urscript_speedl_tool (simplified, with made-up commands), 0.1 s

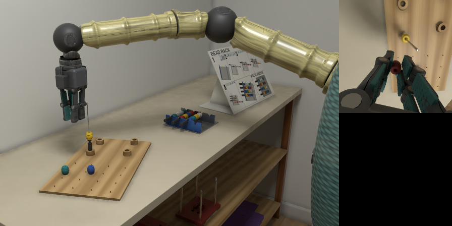R -291 380 1076, -1 100 -1, 86 0 -50, 19. Base. Camera 541, 0 33 94, 100 -1 0

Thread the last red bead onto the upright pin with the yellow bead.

speedl(in_tool([0.053, 0.017, -0.165, 0.01, 0.00, 0.61]), a=5)
rq_move(255)
set_base([0.000, 0.000, 0.00])
